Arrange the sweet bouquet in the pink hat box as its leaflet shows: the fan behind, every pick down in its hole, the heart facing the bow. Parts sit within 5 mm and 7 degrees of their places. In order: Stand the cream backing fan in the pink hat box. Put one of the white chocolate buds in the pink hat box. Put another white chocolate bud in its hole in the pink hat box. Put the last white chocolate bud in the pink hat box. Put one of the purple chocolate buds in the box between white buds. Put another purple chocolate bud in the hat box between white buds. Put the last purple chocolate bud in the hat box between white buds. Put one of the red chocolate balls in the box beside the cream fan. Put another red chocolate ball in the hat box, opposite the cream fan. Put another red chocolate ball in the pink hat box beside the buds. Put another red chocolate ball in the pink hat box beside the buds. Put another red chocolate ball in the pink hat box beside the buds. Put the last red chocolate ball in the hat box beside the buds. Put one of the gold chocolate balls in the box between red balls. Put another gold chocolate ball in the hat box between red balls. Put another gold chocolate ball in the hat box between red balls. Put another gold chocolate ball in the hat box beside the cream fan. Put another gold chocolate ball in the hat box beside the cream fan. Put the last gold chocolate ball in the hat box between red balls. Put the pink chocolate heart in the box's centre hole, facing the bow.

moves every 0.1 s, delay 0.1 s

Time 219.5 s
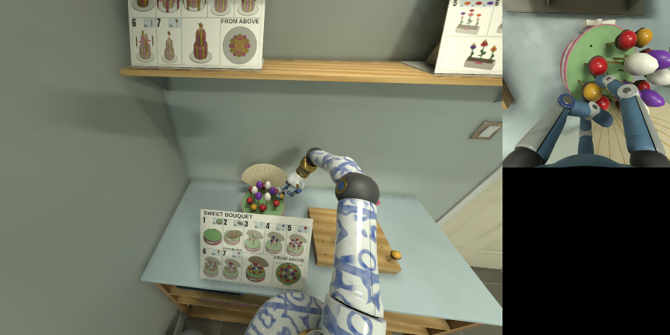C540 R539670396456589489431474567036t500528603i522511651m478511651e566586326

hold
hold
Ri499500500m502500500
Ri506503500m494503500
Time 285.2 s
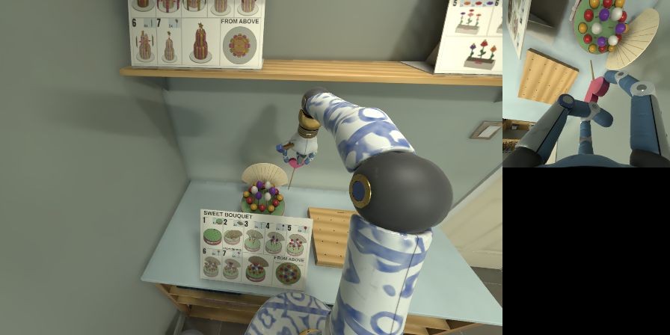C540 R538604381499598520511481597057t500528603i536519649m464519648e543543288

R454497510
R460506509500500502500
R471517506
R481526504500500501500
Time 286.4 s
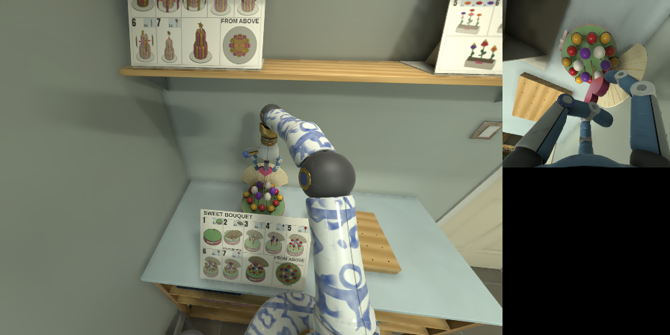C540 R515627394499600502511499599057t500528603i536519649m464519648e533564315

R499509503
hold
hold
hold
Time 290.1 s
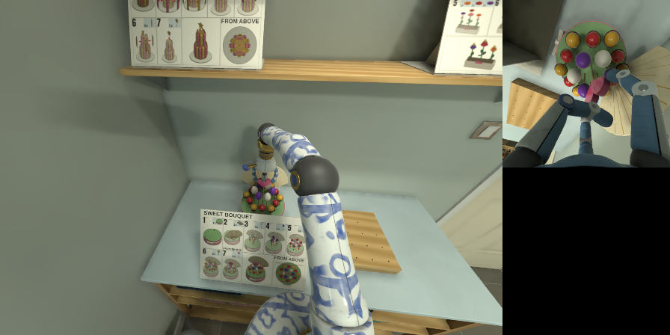C540 R515645396499600500512501599068t500528603i543523649m457523649e533567318

Ri501502499m499502498
hold
Ri498500499m502500499
Ri498500499
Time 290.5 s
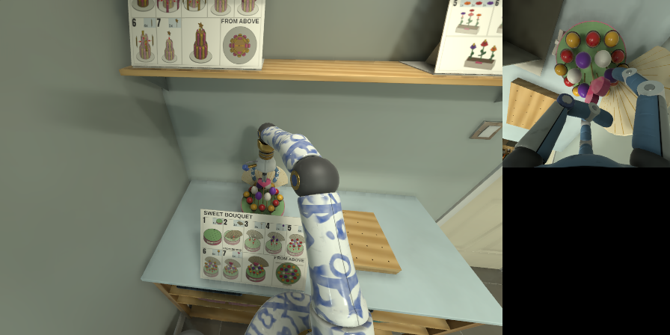C540 R515645396499600500512501599072t500528603i545525648m455525647e533567318

Rm501500499
hold
hold
R500493500
R500485500
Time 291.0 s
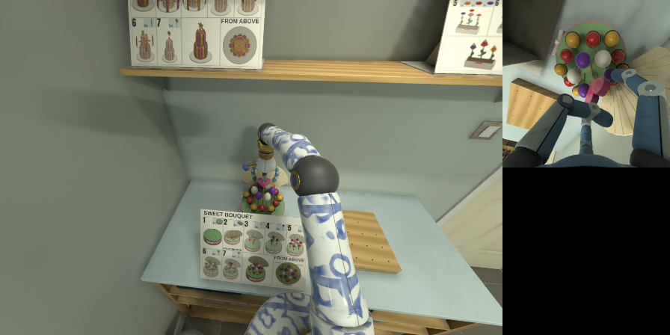C540 R515644396499600500512501599070t500528603i543525647m456525646e533567318

R500477499
R500472498
R500471494
R499473488
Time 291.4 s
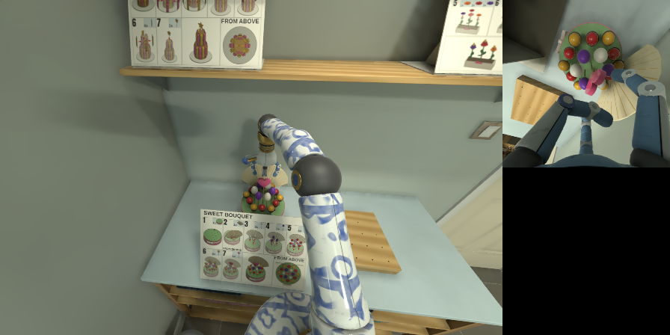C540 R515635395499600500512500599070t500528603i543525647m456525646e533565317

R497476478e505479481
R496481468
R496485462
R495488461
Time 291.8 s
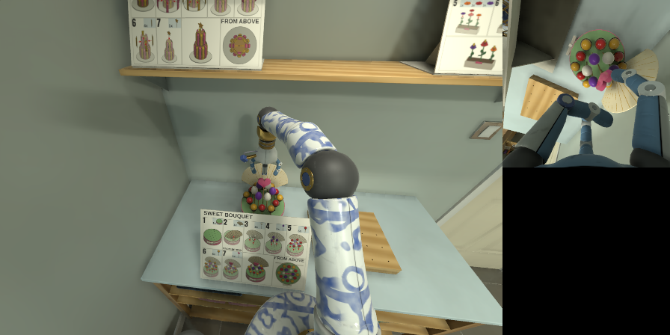C540 R513626383499600500512500599070t500528603i543525647m456525646e535554305

R496490465
R497492471
R497494478
R498495485
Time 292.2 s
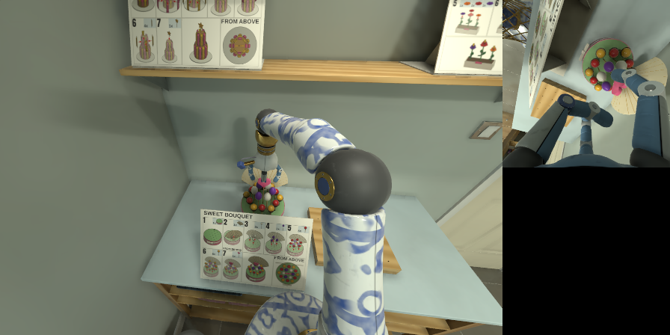C540 R512622370499600500512500599070t500528603i543525647m456525646e536546294

R499497492
hold
hold
hold
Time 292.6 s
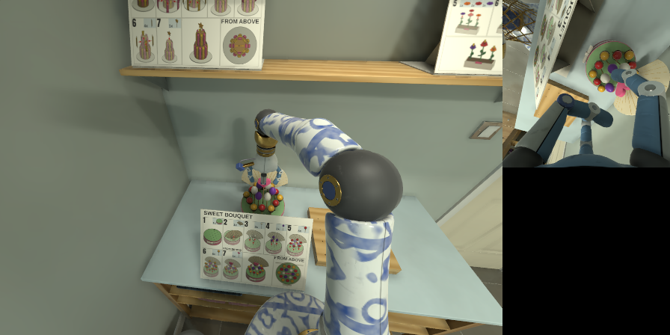C540 R511622368499600500512500599070t500528603i543525647m456525646e536545292

hold
hold
hold
hold
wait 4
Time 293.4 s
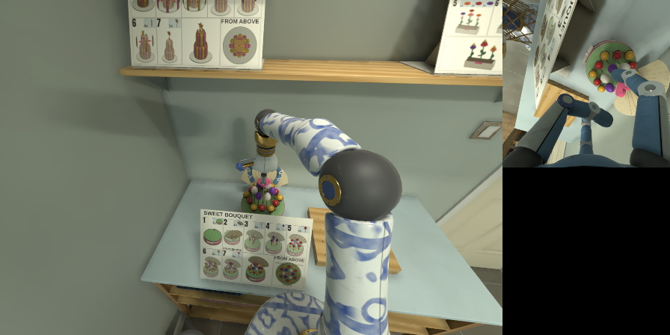C540 R511622368499600500512501599070t500528603i543525647m456525646e536545292

hold
hold
hold
hold
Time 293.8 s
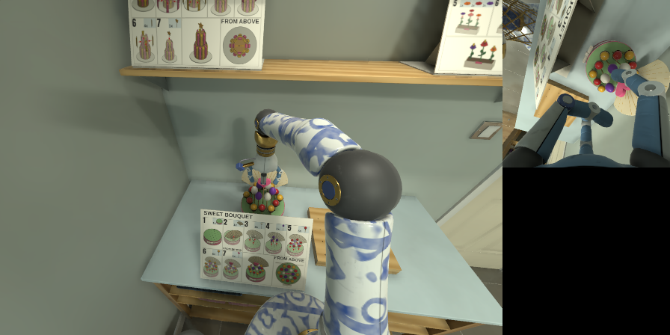C540 R511622368499600500512501599070t500528603i543525647m456525646e536545292

hold
hold
hold
hold
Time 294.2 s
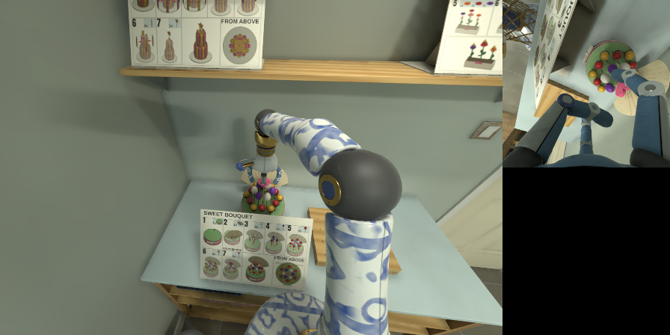C540 R511622368499600500512501599070t500528603i543525647m456525646e536545292

done
